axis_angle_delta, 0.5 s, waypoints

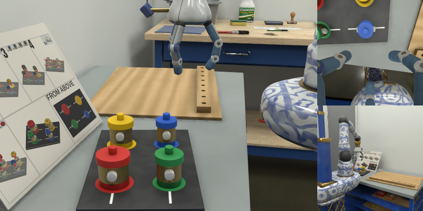R 404 161 201, -1 -1 -100, -35 -94 1, 73, tips 0 -45 146, 39 22 146, -39 22 146. Base. Camera 313 980 399, 18 -92 -34, -98 -19 0

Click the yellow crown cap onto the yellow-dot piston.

done
